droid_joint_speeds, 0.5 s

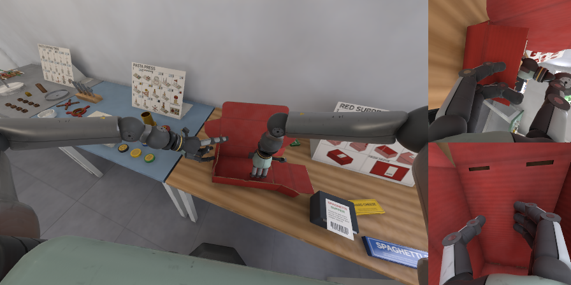R joints 96 29 -115 104 -65 -8 -18, 531 -138 25, 16 0 -99, -99 -2 -16, 51, tips 0 -35 145, 23 33 147, 0 33 147, -23 33 147. L joints 94 62 -111 126 -23 -3 -107, 500 75 147, 32 -72 -62, 13 -61 78, 60, tips 0 99 130, 23 1 140, 0 21 98, -23 -5 144. Torso joints 684. Base. Camera 130 13 629, 66 9 -74, 14 -99 0

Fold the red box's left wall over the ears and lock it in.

[0.01, 0.00, 0.00, 0.01, -0.01, 0.01, 0.00, 0.54, 0.000, 0.000, 0.000, 0.000, 0.000, 0.000, 0.000, 0.000, 0.000, 0.000, 0.000, 0.000, 0.03, -0.35, -0.01, -0.09, -0.10, -0.15, 0.10, 0.52, 0.000, 0.000, 0.000, 0.000, 0.000, 0.000, 0.000, 0.000, 0.000, 0.000, 0.002, 0.000, -0.004, 0.000, 0.000, 0.000]
